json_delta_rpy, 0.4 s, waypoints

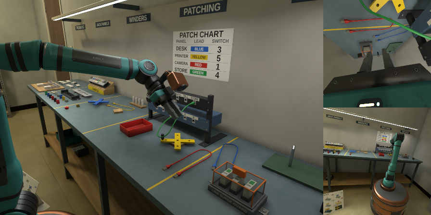R 251 -626 1003, -32 -61 -73, 88 -48 2, 28. Base. Camera -508 -619 1284, 95 7 -31, 7 -100 0

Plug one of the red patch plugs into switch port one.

{"arm": {"position": {"x": -27.6, "y": 4.9, "z": -21.2}, "rotation": {"roll": 2.2, "pitch": -1.0, "yaw": -29.3}}, "base": {"forward": 0.2, "left": -0.1, "turn_left": 0.0}}
